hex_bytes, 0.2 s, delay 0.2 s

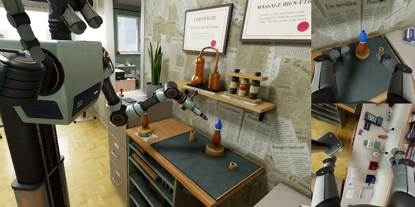R -132 0 251, 43 90 8, 75 -30 -59, 126, tips 0 -75 146, 12 74 147, -12 74 147. L 266 372 922, 77 62 16, 21 0 -98, 64, tips 0 41 145, 12 -40 147, -12 -40 147. Base. Camera 1497, 1 32 95, 100 -4 0

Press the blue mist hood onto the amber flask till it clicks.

done
